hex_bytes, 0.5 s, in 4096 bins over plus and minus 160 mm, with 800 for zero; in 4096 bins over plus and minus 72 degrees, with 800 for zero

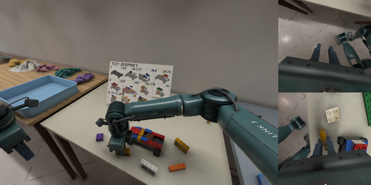R -71 457 272, 1 100 1, 14 -1 99, 14. L -350 342 194, 0 100 0, 89 0 -46, 26. Base. Camera 491, 0 53 85, 100 0 0

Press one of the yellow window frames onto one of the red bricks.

57D8AB62B7F87FC8A7FFF800800800800800800C3C800800800
